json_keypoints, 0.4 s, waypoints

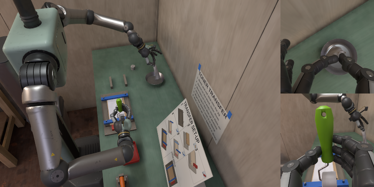R 349 -147 232, 2 100 5, 100 -2 2, 15, tips 0 -18 144, 23 16 146, 0 16 146, -23 16 145. L 647 270 175, 58 -17 -80, -53 -82 -21, 0, tips 0 29 144, 23 -78 145, 0 14 139, -23 -77 146. Base. Camera 343 -834 1108, 11 66 -74, 98 -20 -2
{"right": {"points": [347.1, -266.9, 226.3, 331.7, -146.7, 231.6, 367.0, -147.4, 232.3], "thumb": [0.0, -17.5, 144.1], "index": [23.0, 16.5, 145.7], "middle": [0.0, 15.5, 145.7], "ring": [-23.0, 16.2, 145.4]}, "left": {"points": [578.4, 290.2, 271.0, 642.2, 261.8, 172.8, 652.8, 278.3, 177.0], "thumb": [0.0, 29.0, 144.3], "index": [23.0, -77.8, 144.7], "middle": [0.0, 14.2, 138.7], "ring": [-23.0, -77.4, 145.6]}, "base": [0.0, 0.0, 0.000]}

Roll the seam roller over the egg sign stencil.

{"right": {"points": [347.4, -267.4, 226.2, 339.3, -147.4, 231.8, 360.1, -147.8, 232.2], "thumb": [0.0, 8.9, 131.2], "index": [23.0, -0.1, 139.2], "middle": [0.0, 3.3, 141.5], "ring": [-23.0, -0.8, 137.6]}, "left": {"points": [578.5, 290.1, 270.8, 642.4, 261.8, 172.7, 653.0, 278.2, 177.0], "thumb": [0.0, 19.5, 141.8], "index": [23.0, -77.4, 145.2], "middle": [0.0, 19.2, 136.0], "ring": [-23.0, -76.6, 145.5]}, "base": [-0.3, -0.4, 0.000]}
